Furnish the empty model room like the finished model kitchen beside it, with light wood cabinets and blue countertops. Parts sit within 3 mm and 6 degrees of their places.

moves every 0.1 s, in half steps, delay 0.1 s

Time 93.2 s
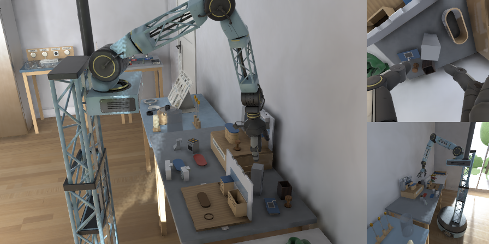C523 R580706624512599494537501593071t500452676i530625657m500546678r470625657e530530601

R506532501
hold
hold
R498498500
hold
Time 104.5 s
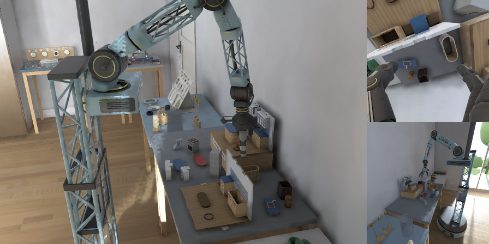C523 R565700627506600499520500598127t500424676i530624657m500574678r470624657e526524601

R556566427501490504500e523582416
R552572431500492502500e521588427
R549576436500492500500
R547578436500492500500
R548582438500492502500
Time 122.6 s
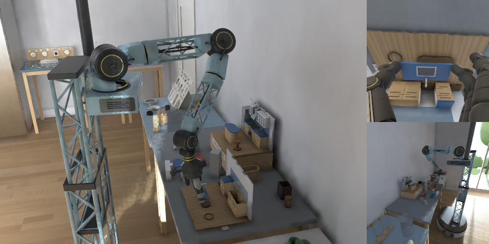C523 R509739599519598504482500598107t500431676i530594676m500561678r470596676e538581655

R588470461505500481500e508476466
R592472461505500481500e509474460
R591476463503500481500
R586484470503500483500
R574496484502500487500
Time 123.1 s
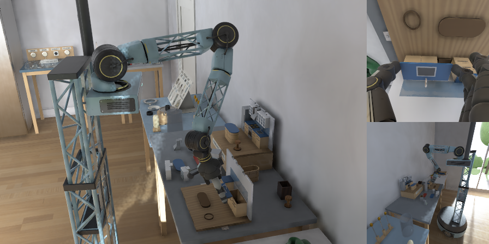C523 R532732589534594507481500598107t500431676i530594676m500561678r470596676e540573645

R558508493501500492500
R541514501
R523512502
R509506502
hold
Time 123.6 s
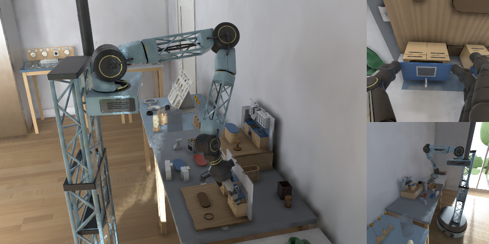C523 R544734588538592507481500598107t500431676i530594676m500561678r470596676e541573642

hold
R500500500
R504502499502500500500
R510504500
R510506500504500499500
R506508501
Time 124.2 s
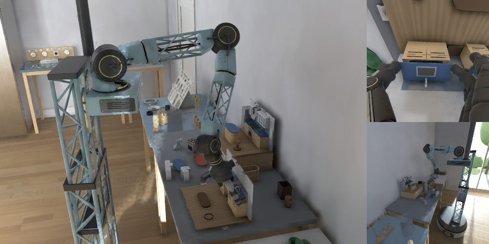C523 R545735588539592508481499598107t500431676i530594676m500561678r470596676e541574641

R500508500
R498510500
R498510500498500502500
R498508498497500507500
R500504500496500513500
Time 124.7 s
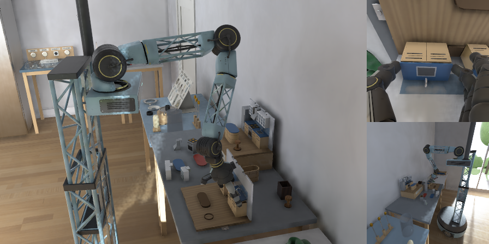C523 R545737589538592509481498598107t500431676i530594676m500561678r470596676e542575640

R502502502495500519500
R506500501496500523500
R506500501497500525500
R506502501496500521500
R504502499496500513500
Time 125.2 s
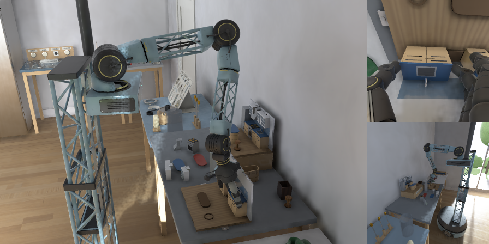C523 R546738589523597506482498598107t500431676i530594676m500561678r470596676e541569639

R502502500497500507500
R502502500
hold
hold
Rt500505500m500492500
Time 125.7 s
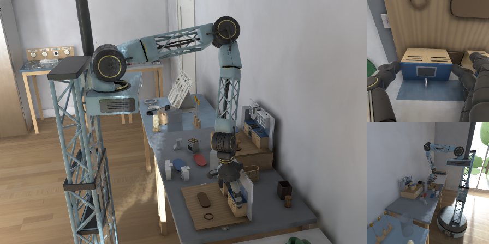C523 R546738589517599504482499598107t500431676i530594676m500561678r470596676e541566637

Rt500499500m500499500
R500500500m500501500
R500498500
Rt500499500m500501500
R500498500t500498500i500502499m500501500r500502499
R500496500t500494501i500504498m500506500r500504498
Rt500491500i500517491m500509500r500516491
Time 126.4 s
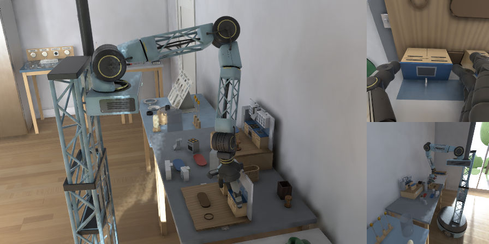C523 R546738589517599504482499598112t500428676i530594676m500563678r470596676e541566637

Rt500491500i500520489m500511500r500517490
Ri500517490r500516490
Rt500497500i500513491r500513490
Rt500500499i500511492r500510492
Rt500502500
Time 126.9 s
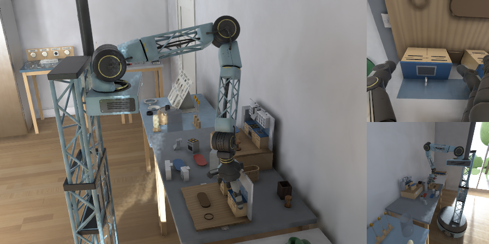C523 R546737589517599504482499598133t500418676i530616664m500575678r470618663e541565637

Rt500501500i500505496m500498500r500506494
R492498499t500504500m500495500
R485496497t500507500m500491500
R477486494t500510500m500490500
R471476497500502502500t500511500m500489500
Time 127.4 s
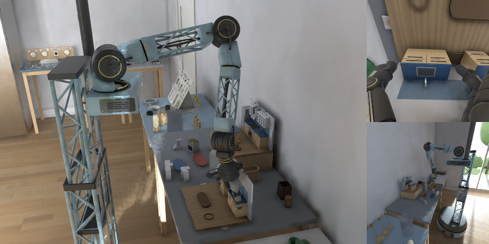C523 R545737588517599504482499598125t500422676i530625657m500570678r470620661e541565638

R462466513501510504500t500509500m500489500
R450462536499522506500t500507500m500488500
R443460565500536510500t500507500m500488500
R438462585501546514500t500508500m500489500
R441466596501552516500t500509500m500495500
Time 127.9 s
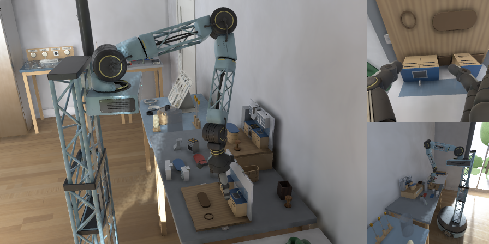C523 R534729595513599502497499600096t500434676i530625657m500553678r470619662e538555642

R441470598503554518500t500510500m500496500
R442472602505554517500t500510500
R444472602507554517500t500509500
R446472602509554517500t500499500m500497500
R448474601511554516500t500502499i500498502m500492499r500504497
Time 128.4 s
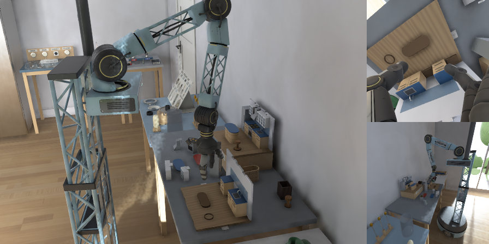C523 R518721620500600500543499590077t500447676i530625657m500546678r470619662e531539644

R452478602513556516500t500502500i500500499m500501500r500506495
R455480606515556514500t500505500m500502500
R459484609517558513500
R464488610518558511500t500503500i500505496r500501499
R470492613518558509500i500505496
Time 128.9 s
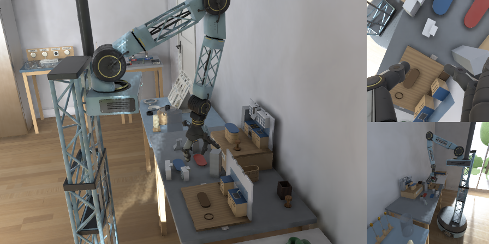C523 R506715647492599512581499558072t500450676i530620661m500545678r470624657e529532637

R476496614520560509500e515524491
R483502617521560506500r500501499e518536497
R489506618521558502500e519544505
R493510617520558500500r500502498e519554517
R500512618520558498500
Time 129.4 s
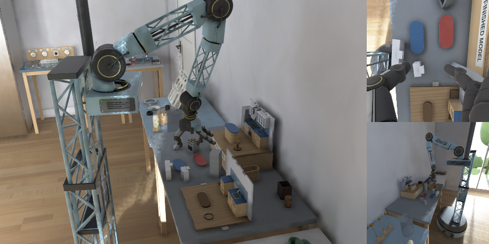C523 R500714677497595530600500509071t500451676i530625657m500546678r470623658e532538638

R501516618520558498500
R503518617520556496500
R505520617519556492500
R506520619517558491500
R504524621516558489500
